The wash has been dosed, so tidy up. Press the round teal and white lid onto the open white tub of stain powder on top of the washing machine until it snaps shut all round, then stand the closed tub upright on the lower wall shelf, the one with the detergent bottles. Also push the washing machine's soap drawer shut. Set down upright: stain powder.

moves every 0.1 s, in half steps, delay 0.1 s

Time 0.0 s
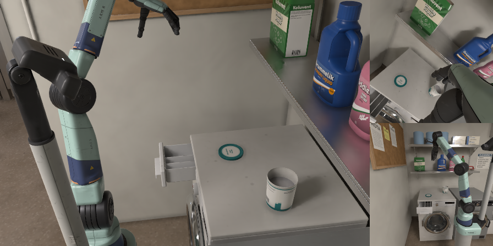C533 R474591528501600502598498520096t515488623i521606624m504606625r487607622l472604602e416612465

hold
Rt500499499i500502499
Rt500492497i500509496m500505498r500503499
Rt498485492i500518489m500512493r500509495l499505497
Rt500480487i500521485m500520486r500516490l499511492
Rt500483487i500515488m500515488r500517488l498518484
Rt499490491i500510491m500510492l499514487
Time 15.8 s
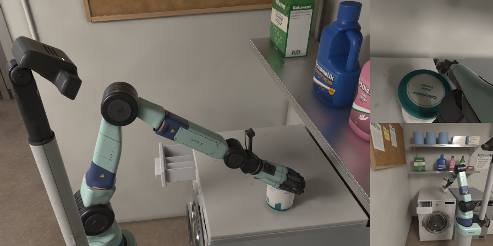C533 R572709472532587537590486458096t515469612i521625611m504625613r488626609l471621588e450617456

R487516487543524474500
R488518491543524476500
R492520496543524476500
R494524498543524476500
R498526500543524474500
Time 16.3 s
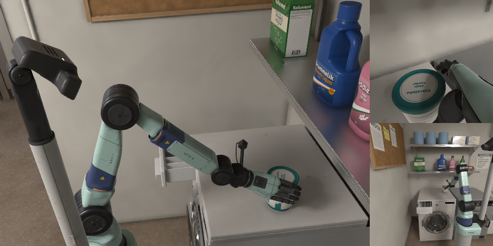C533 R570711470551568553579486441096t515469612i521625611m504625613r488626609l471621588e452617452

R500528502543524474500
R502528504543524474500
R502526504541522476500
R502524504537520478500
R502520502531518482500
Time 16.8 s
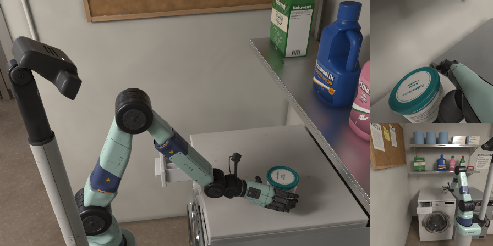C533 R571715471569542559567494426096t515469612i521625611m504625613r488626609l471621588e461621452

R502516502525514485500
R500510502
hold
hold
R500502500
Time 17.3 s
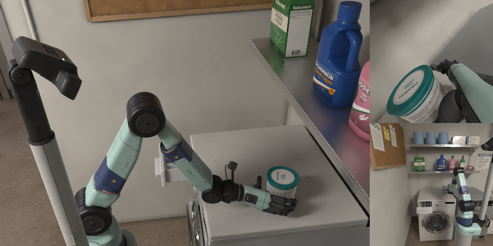C533 R572717471577526558560500420096t515469612i521625611m504625613r488626609l471621588e468625454

hold
hold
R510502507t500505504i500496504m500495504r500495504l501495505
R517502513
R525504519i500495504m500495504r500495504
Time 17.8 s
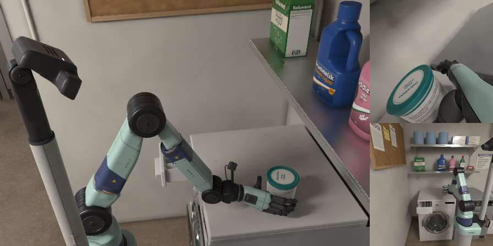C533 R572717471577526558560500420096t515469612i521625611m504625613r488626609l471621588e468625454

R525502519i500494505m500495504r500495504l500496504
R519502515i500494504m500495503r500495504l500496504
Rt501501500i500493504m500495503r500495504l500496504
Rt500502501i500492504m500495503r500494504l500495504
Rt500504502m500496503r500493504l500495503
